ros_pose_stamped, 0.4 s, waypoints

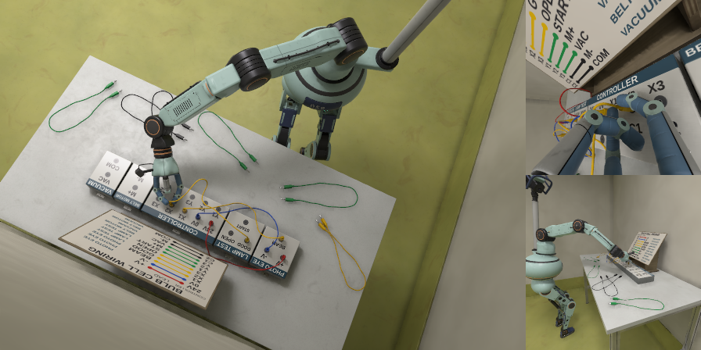R 533 -514 97, 85 22 -48, -47 -11 -88, 21, tips 0 28 99, 12 7 146, -12 6 146. Base. Camera 871 -331 1531, -31 8 -95, -9 99 11
pose: {position: {x: 0.5328, y: -0.5140, z: 0.0970}, orientation: {x: -0.678, y: 0.530, z: -0.307, w: 0.406}}
gripper: {position: 0.0208}
thumb: {thumb_x: 0.0000, thumb_y: 0.0280, thumb_z: 0.0989}
index: {index_x: 0.0118, index_y: 0.0067, index_z: 0.1465}
middle: {middle_x: -0.0123, middle_y: 0.0058, middle_z: 0.1463}
base: {forward: 0.0000, left: 0.0000, turn_left: 0.000}

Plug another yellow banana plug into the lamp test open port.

pose: {position: {x: 0.5322, y: -0.5138, z: 0.0960}, orientation: {x: -0.678, y: 0.531, z: -0.307, w: 0.406}}
gripper: {position: 0.0326}
thumb: {thumb_x: 0.0000, thumb_y: 0.0280, thumb_z: 0.0998}
index: {index_x: 0.0198, index_y: 0.0114, index_z: 0.1465}
middle: {middle_x: -0.0199, middle_y: 0.0113, middle_z: 0.1464}
base: {forward: 0.0000, left: -0.0001, turn_left: 0.000}
